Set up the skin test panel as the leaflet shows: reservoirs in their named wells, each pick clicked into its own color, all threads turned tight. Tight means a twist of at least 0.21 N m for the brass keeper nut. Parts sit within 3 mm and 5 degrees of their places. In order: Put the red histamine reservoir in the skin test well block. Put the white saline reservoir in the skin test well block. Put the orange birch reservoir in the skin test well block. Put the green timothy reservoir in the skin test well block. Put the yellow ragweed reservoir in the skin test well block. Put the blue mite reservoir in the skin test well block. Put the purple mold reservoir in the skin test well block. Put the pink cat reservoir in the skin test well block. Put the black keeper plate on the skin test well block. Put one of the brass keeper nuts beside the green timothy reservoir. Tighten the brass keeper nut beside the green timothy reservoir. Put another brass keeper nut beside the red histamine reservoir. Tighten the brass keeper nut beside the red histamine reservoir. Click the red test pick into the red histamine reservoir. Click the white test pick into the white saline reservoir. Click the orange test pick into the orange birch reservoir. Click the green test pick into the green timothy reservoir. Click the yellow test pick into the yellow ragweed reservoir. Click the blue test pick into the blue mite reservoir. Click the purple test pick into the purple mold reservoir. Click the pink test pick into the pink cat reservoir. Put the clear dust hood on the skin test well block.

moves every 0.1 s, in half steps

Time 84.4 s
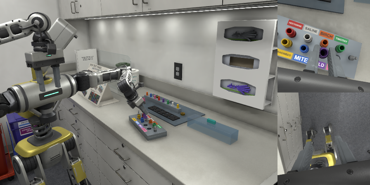C518 R422555437500600500437500422046e354522425 L505627546549583528548501412018e475581602

L500528500
L500514500
hold
hold
L502510500
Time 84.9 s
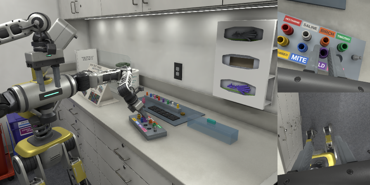C518 R422555437500600500437500422046e354522425 L505633545550583527548500412018e475582602

L502520500
L502524500
L500526500
L500524500
L500520500
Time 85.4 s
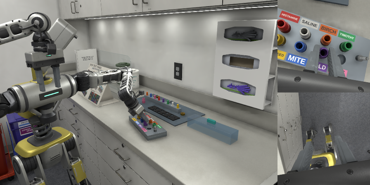C518 R422555437500600500437500422046e354522425 L506639545550583527548500412018e475583602

L500518500
L500516500
hold
L500502500
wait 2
L500502500500500500513
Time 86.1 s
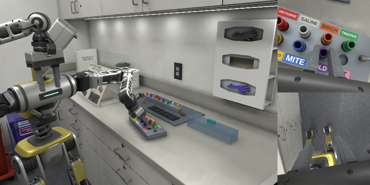C518 R422555437500600500437500422046e354522425 L506642545550582527548500412018e475584601

hold
hold
hold
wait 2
L500488500
L500474500
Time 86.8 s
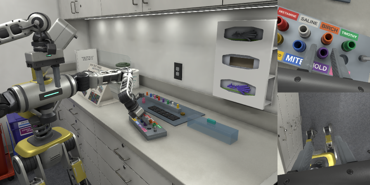C518 R422555437500600500437500422046e354522425 L506641545550582527548500412031e475584601

L501450504500500502500
L503434513499500504500
L510446545496502507500
L515468577493502511515
L513488597493502513500
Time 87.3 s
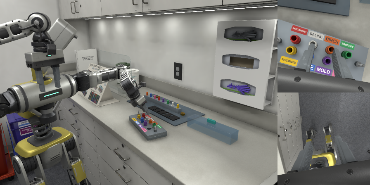C518 R422555437500600500437500422046e355522425 L508629555545586524547500412046e466581612

L508498600493504515500e408502569
L502502601493504515500e407506559
L495502602493502515500e408508545
L493502603493502515500e416506534
L493502603495502515500e424506528
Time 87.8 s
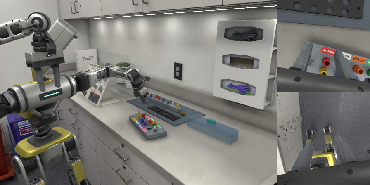C518 R422555437500600500437500422046e355522425 L508629583533593516544500410046e441582627

L491502603495502513500e432506519
L493500601493504513500e444504514
L493502601495504515500e461502508
L493502601495502515500e474500504
L493500601495502515500e479502503
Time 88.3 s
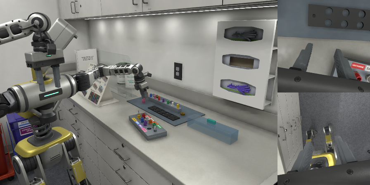C518 R422555437500600500437500422046e354522425 L506629610521597509542500409046e427583630

L491500603495502515500
L492502601495504515500
L492502601495504515500
L494500597495502513500
L494500591495502513500
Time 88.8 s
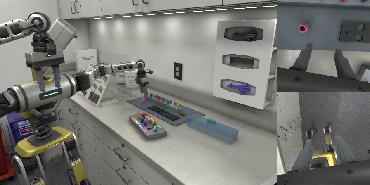C518 R422555437500600500437500422046e354522425 L504629638507600503540500408046e429582630

L495506577495502511500
L497512557498502508500
L499516533501502504500
L501516515502500502500
L501510504
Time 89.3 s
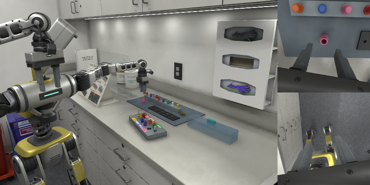C518 R422555437500600500437500422046e354522425 L503632652500600500538500408046e435581629

hold
hold
L500508500500500500486
L500518500
L502534498
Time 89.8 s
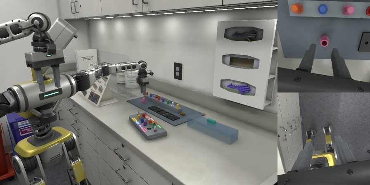C518 R422555437500600500437500422046e354522425 L503635652500600500539500408032e435582629

L502544498
L502542500
L500534500
L500524500
L500516500
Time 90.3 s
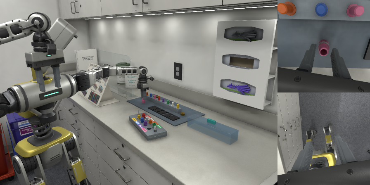C518 R422555437500600500437500422046e354522425 L503645652500600500539500408032e435584628

hold
hold
L500500500500500500468
L500500500
hold
hold
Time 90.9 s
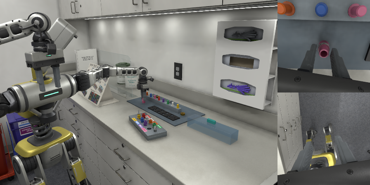C518 R422555437500600500437500422046e354522425 L503646652500600500539500408018e435584628

hold
hold
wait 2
L500488500
L500472500e496498501
L500448500e498498500
